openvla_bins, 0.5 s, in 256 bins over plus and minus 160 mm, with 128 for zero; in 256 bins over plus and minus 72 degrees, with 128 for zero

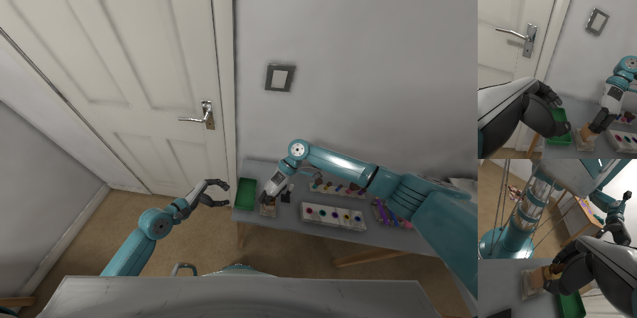R 127 152 615, 2 63 78, -80 47 -36, 36, tips 15 21 125, 21 72 126, 4 73 125. L -46 123 550, 88 24 41, 8 78 -63, 38, tips 15 -21 124, 21 -73 125, 4 -74 125. Base. Camera 677, 0 -63 -78

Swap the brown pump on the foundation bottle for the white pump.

127 129 128 128 189 204 97 128 128 128 128 128 128 128 128 128 128 128 128 128 128 128 101 128 128 128 128 128 128 128 128 128 128 128 128
